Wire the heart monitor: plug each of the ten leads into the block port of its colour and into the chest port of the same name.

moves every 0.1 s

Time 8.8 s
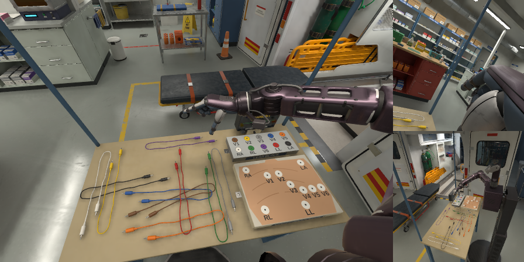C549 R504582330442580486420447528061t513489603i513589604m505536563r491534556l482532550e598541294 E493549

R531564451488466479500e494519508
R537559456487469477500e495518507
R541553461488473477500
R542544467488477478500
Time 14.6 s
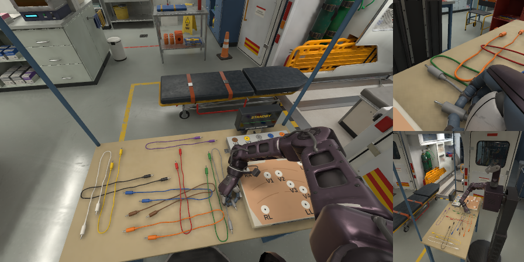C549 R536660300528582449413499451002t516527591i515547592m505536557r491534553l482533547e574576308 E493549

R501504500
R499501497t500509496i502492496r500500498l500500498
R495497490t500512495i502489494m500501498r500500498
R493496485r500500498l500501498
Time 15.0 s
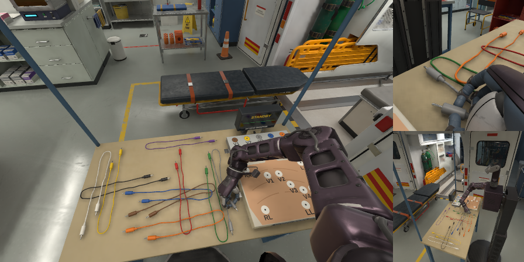C550 R535660297528581449413500451002t515528591i518548592m505537554r491534550l482533545e574575307 E493549

R493500484i501488493r500501498e504502497
R495503489500500499500t501509496i499491495m500501499l500501498e503504496
Rt501506498i499494497r500501498
Rt501507497r500501499
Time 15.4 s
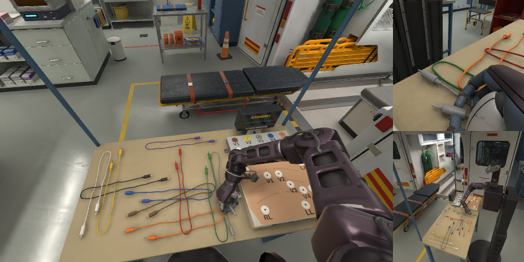C549 R534660294529581449413500451003t514527591i516547592m505538553r491535548l482535543e575576306 E493549

Rt501508497i500492496r500501499
Rt501509496i501491495r500501499
Rt501510496r500501499
R499501499t501510495i502490494
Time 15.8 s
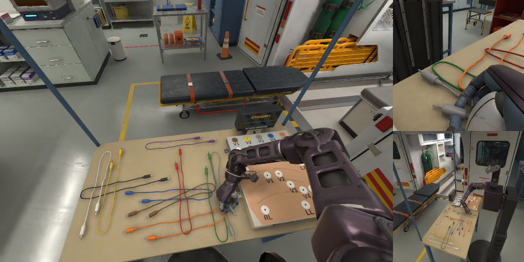C549 R534660294529581449413500451003t514528591i515547592m505538553r491536547l482535543e575576306 E493549

R499500499t501506497i501496496m500499502r500500501l500500501
Rt500497500i499506499m500498506r500499503l501499504
R500499499t500491501i499512500m500500506r500498507l501498505
R499498499t499489501i498513500m500500504r500499505l501499506
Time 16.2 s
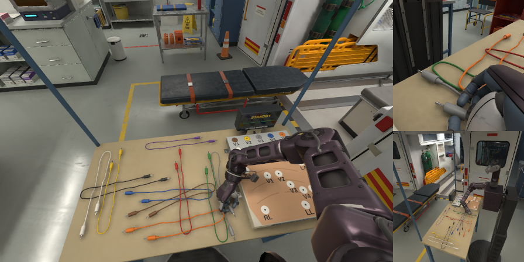C549 R534660294529581449413500451011t514522591i515555592m505537559r492534552l482533547e575576306 E493549

R499489499t500492500i499509500m500500504r500499504l500500505
R499478501500501500500t500497499i500503500r500500504l500500504
R499464506500507500500t500500499r500500502l500500502
R499461511500513500500m500500501
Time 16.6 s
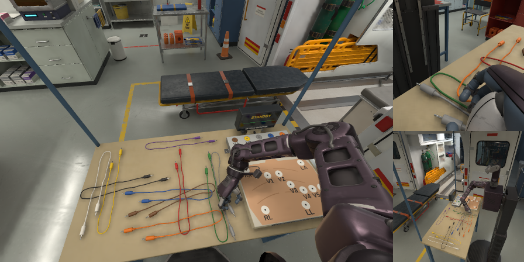C549 R534650296526581448410500456019t514518590i514561592m505537562r492534555l482533551e579570306 E493549

R499483513500517500500l500500499
R500512513499517500500
R500525508499512500500
R499520505500507500500
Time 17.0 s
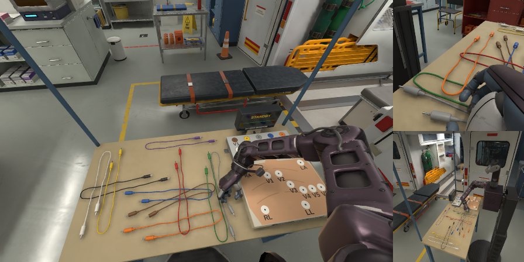C550 R533653300515581443403500474018t514518590i514561592m505537562r492534555l482533550e582571304 E493549

R499511501
hold
hold
hold
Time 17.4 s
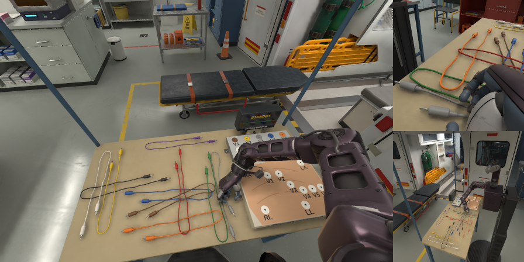C549 R533655300514581443403500475018t514518590i514561592m505537562r492534555l482533550e582572304 E493549

R498502494500493500500t500505500i500495500
R497505489500486500500
R496509486500484500500i500495500
R497511488500487500500t501502500i501495500
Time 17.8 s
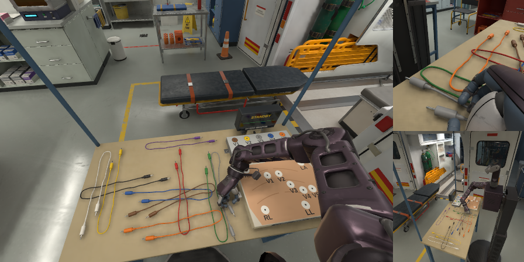C549 R533657297523581446408500460011t514523590i514555592m505537562r492534555l482533550e578574305 E493549

R499513491500492500500i501495500
R499512494t501502500i501495500
R499509496t500503500i500495500
R500506497500500499500t500504500i500495500
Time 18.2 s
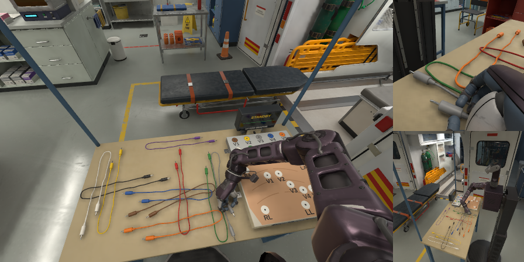C549 R532661295525582448410499456005t515525590i515549592m505537562r492534555l482532549e575576306 E493549

Ri501495500
Rt500499500i500499499
Rt500503499i501496498m500500499l500501500
Rt500505498i500495497m500500497r500500498l500500498
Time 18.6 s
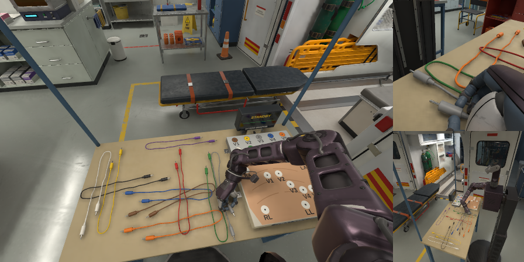C549 R532661295524582448410499456004t515526591i516548592m505537562r492534554l482533549e576576306 E493549

Ri501495498
Rm500500497r500500498l500500498
Ri501495498m500500497r500500498l501500498
Rr500500498
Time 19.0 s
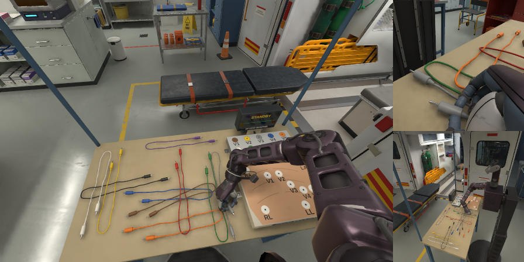C549 R532661295525582448410499456003t515526590i516547592m506537558r491533552l483533547e576576306 E493549

Rm500500497r500500498l500501498
R502499498t501509496i502492495
R502490498t502515493i503487492r500501498
R504474501502501500500t502518491i502484489m500501498r500501498l500501498
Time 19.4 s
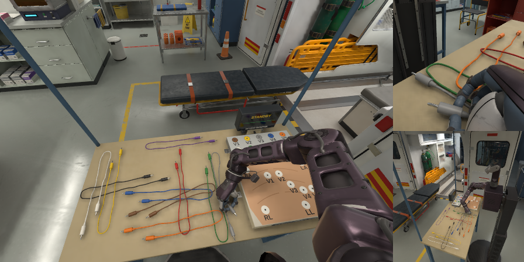C550 R533658295525581448410500456002t514527590i516546591m506537555r492534550l482534545e576575306 E493549

R505457506508503503500r500501498
R508446511513505505500m500501498r500501498
R511441515517506507500l500501499
R515443523521507508500r500501499
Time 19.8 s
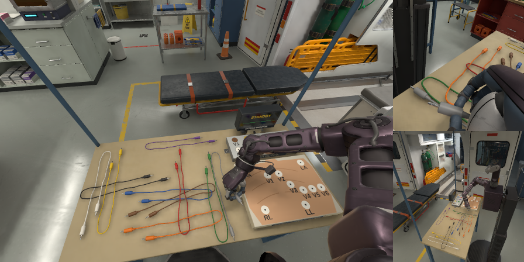C549 R536638300516592463408501462002t513527590i516546591m506538553r492535548l482535543e590560301 E493549

R520448531524507509500
R526456541527508509500
R531467548529509509500
R534476553530509508500
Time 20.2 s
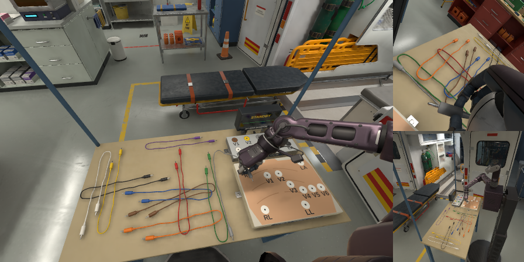C549 R546623318502600498404501473002t513527590i516546591m506538553r492536548l482535543e605550286 E493549

R535482556531509507500
R535487558532509506500
R535491558533510506500
R536495559535510505500
